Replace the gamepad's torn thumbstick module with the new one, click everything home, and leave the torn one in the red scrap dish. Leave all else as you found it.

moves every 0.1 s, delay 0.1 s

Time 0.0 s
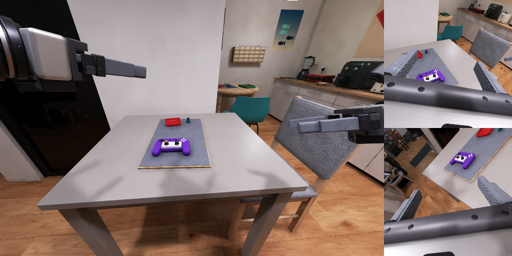C528 R560536317415534540551532580110e619574253 L466506323550519584585508448110e388546269

hold
R500498500 L500498500
R500492500e500492500 L500492500e500492500
R500484500e500484500 L500484500e500484500
R500478500e500478500 L500478500e500478500
R500474500e502475501 L500474500e501475502
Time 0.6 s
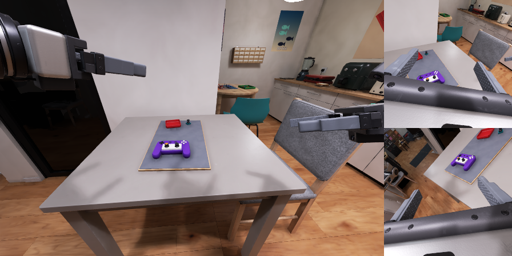C528 R560535317415534540551532580110e620575253 L466505323550519584585508448110e388547269

R500476500e501476501 L500476500e501477501
R500479500e500479500 L500478500e500479500
R500479500e500479500 L500479500e500479500
R500479500e500479500 L500479500e500479500
R500479500e500480500 L500480500e500480500
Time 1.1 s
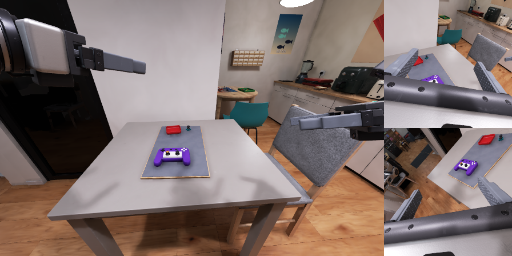C528 R560534317415534540551532580110e620572253 L466504323550519584585508448110e388545269

R500481500e500481500 L500481500e500480500
R500483500e499483499 L500483500e499482499
R500488500e497487498 L500488500e498486497
hold
hold
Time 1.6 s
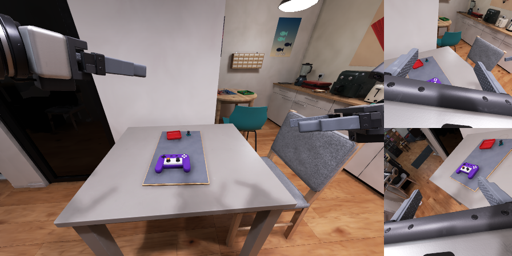C528 R560536317415534540551532580110e619574253 L466506323550519584585508448110e387547269

hold
hold
hold
B502500498
B510500490
B524500476
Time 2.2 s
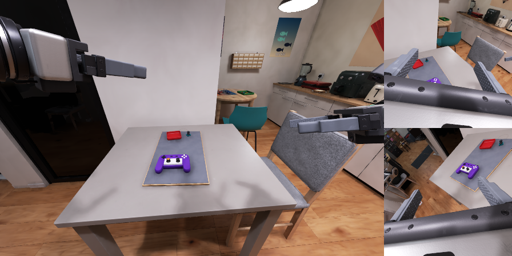C528 R560536317415534540551532580110e620574253 L466506323550519584585508448110e388546270

B539499462
R501501502 L501501503 B550498451
B557497445
B559497443
B556497445
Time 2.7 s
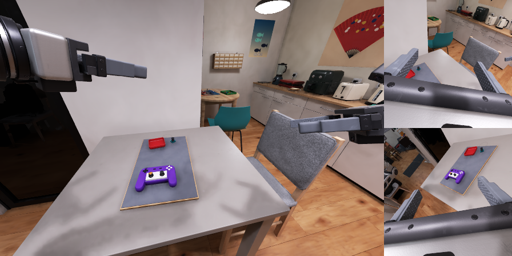C528 R560536317415534540551532580110e620574253 L466506323550519584585508448110e388546275

B549497451
B538498462
B524499475
L499499498 B509500490
R499499498 L499499497
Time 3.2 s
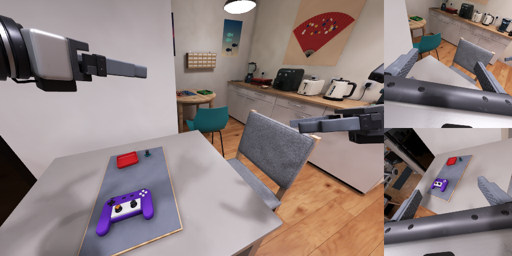C528 R560536317415535540551532580110e619574252 L466506323550519584585508448110e388546268

hold
hold
hold
hold
hold
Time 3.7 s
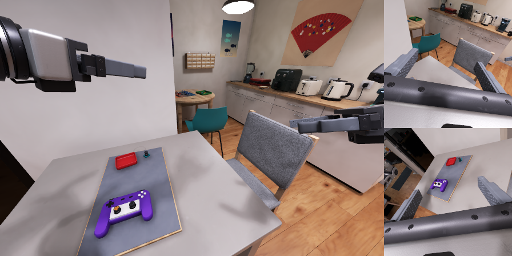C528 R560536317415534540551532580110e619574253 L466506322550519584585508448110e387546269

R493504501501498500500 L498507499499501501500
R484510502501496499500 L496517499498503501500
R471517503502493498500 L492530498497506502500
R461523503503491497460 L490542497496508504460
R455527504504489497460 L488549496496509504460
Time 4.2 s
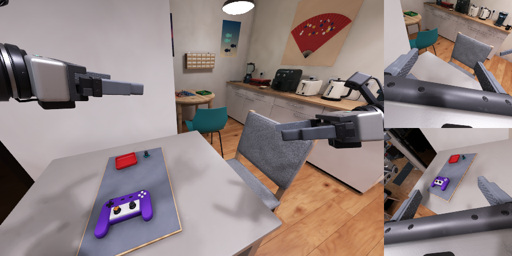C528 R548543319413536533544528585098e619574254 L463518322556525579580508441092e383554260

R452528504504489497460 L487552496495510504460
R451529505504489497460 L486553496495510504500
R452529505504488497460e485507528 L486553496495510505500
R452529505504488497470e477515532 L487553496495510505500
R451529504504488497500e471518532 L487553496494510505500
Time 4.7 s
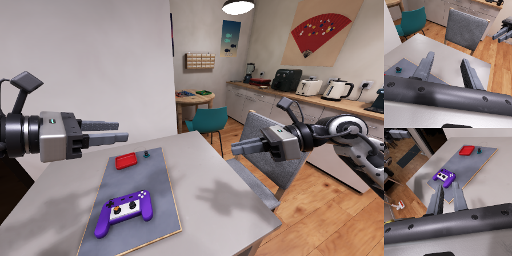C528 R522559321409539516525520595000e613576267 L456547319567536565567508426052e376561237

R452529505504488497500e467519531 L486554496494510505500
R452529505504489497500 L486554495495510505500
R452530505504489497500 L486553495495510504500
R452529504504488497500 L486553495495510505500
R452529505504488497500 L486553495495510505500
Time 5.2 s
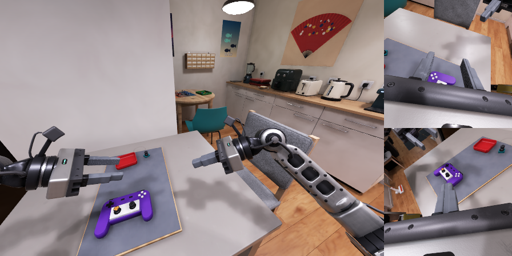C528 R496574323410543498504512599000e593585282 L448576317574548547552505415052e376565228

R452530505504489497500 L486553495495510505500
R453530505504489497500 L486550495495510505500
R453529505504488497500 L487546496495509504500
R453529505504488497500 L491534497497506503500
R453529505504489497500 L494522498498504502500
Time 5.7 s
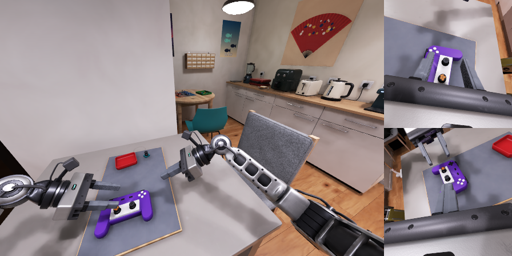C528 R470591326415549482482505598000e570588292 L441601314577556531537500407052e379573228

R455529505504490497500 L497510498
R458527505504490497500 L499503500
R466521504503492497500 L500500500500500501500
R477514503502495498500
R489507502
